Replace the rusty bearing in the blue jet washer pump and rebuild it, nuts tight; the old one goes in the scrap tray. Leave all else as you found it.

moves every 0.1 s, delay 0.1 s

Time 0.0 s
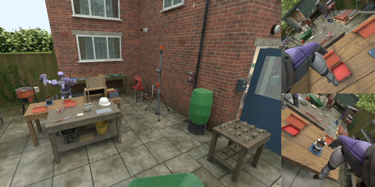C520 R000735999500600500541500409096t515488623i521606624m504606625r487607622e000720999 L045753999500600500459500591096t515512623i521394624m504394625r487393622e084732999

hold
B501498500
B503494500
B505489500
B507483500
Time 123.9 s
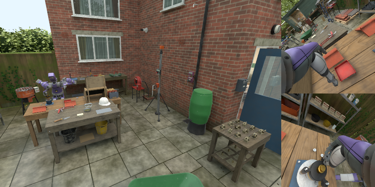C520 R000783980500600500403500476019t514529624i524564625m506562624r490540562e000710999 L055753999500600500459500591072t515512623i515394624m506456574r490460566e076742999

R500500499500447500500t503515496i499491498r500500497e461509491
R500500500500448500500t503516495i499491497m500495498e457515491
R500500500500446499500t503517495r500501497e451522491
R501500500500448499500t503516495i498490497e449525494
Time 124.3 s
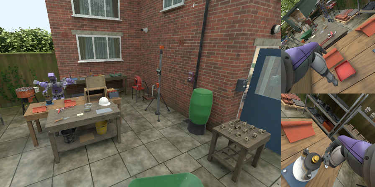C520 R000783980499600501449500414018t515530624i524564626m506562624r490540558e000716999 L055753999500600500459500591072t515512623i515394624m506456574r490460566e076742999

R501500500500448499500e448531497
R501499500500448500500t502514496i498491497r500501499e448537500
R501500500500447500500t501506499i500495499m500498499
R501500500500448500500t500499500i501500500m500499500r500500501
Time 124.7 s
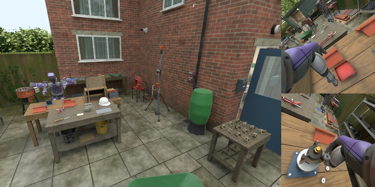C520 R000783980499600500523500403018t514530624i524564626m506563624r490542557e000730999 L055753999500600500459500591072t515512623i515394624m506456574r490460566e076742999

R501499501500462499500i500501500m500501500r500499501
R501500501500483499500t501498500i500502500m500501500
R501500501t501498500i500502500m500502500
Rt501497500i500503500m500503500
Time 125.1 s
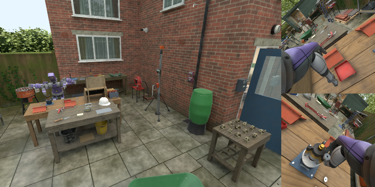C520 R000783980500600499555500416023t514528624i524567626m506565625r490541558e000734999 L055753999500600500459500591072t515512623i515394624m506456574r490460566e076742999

hold
hold
R500501500501522501500m500501500r500500502e518488494
R500501500501543501500m500501500r500499505
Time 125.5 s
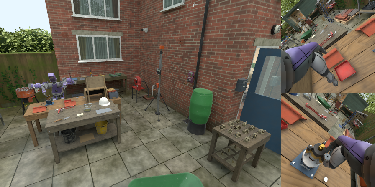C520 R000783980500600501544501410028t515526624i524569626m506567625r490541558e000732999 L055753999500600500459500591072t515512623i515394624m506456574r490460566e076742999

R501500500499551500500m500501500r500499506e545480487
R501500499499553500500t500499500r500500505
R500499499499553501500r500500503e551487490
R500500500500553501500m500501500r500500502
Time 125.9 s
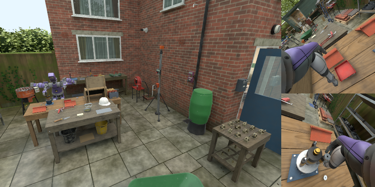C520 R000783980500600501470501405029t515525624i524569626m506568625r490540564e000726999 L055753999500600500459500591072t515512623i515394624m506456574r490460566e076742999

R500500500500552501500e546486499
R500500500500553501500t500502500i499495499m500498500r500500501e544479505
R500499500499552501500t500504500i499493499m500496500e540479508
R500499500500550501500t500504500m500496500e533487507
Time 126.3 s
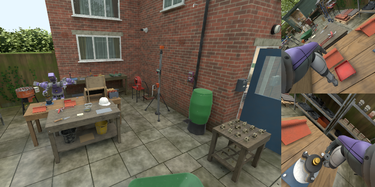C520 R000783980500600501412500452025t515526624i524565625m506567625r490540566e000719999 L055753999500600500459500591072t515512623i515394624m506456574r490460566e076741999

R500499500500544500500t500504500i500501500m500496500e526490507
R500500500500535500500t500499500i500501500m500496500e518495505
R500500501500530500500t501502500i500498500m500499500e517491507
R500500500500506500500t502509498i499494499m500498499r500501498e511483511
